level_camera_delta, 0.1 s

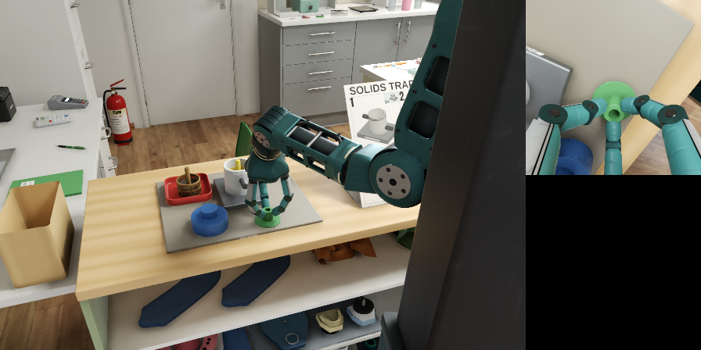R 0 541 781, 0 100 0, 23 0 -97, 18, tips 0 -17 152, 16 9 152, -15 9 152. Camera 1442, -1 50 87, 100 2 0

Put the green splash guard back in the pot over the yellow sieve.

R500495500500500500485t500510495i485492492m515491492
